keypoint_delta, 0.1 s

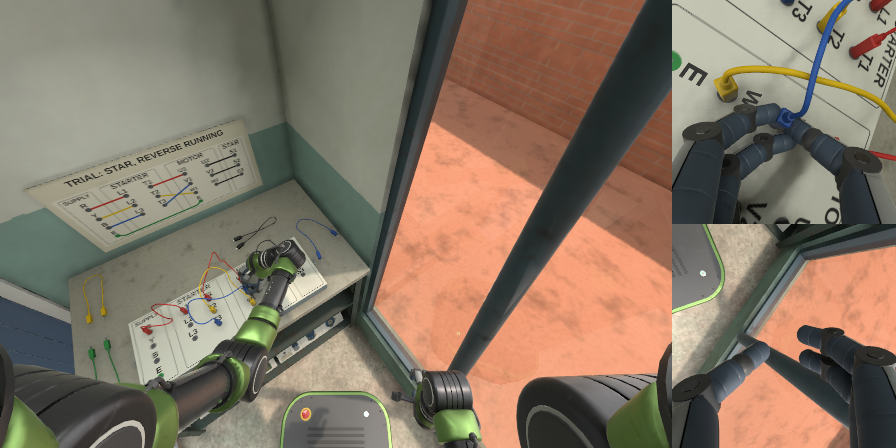R 220 856 90, 6 90 43, 16 -43 89, 24, tips 0 -21 145, 12 20 147, -12 20 146. L -307 872 387, -49 82 -31, -80 -28 52, 0, tips 0 9 144, 12 -11 144, -12 4 140. Base. Head 0 53. Camera 1716, 0 80 61, 100 0 0

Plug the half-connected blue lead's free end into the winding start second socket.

R500500501498501495500498503t500500500i500500500m500500500 L497511498502501499502501499t500473484i500529485m500508494 B500500500
